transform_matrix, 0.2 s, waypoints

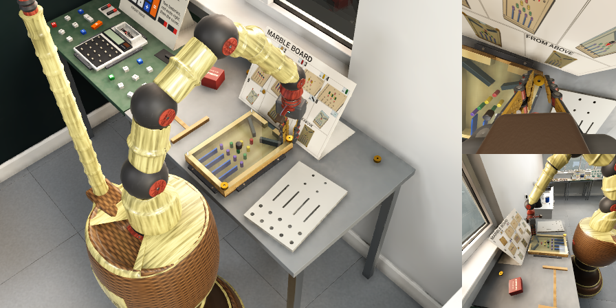R 592 -36 62, 0 0 -100, 31 -95 0, 23. Camera -386 -840 1499, 42 48 -77, 71 -70 -5
matrix: 0.951 0.308 0.005 0.592 0.308 -0.951 0.001 -0.036 0.005 0.001 -1.000 0.062; gripper: 0.023

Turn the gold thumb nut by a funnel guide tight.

matrix: 0.993 -0.114 0.011 0.593 -0.114 -0.993 0.003 -0.036 0.010 -0.004 -1.000 0.062; gripper: 0.017
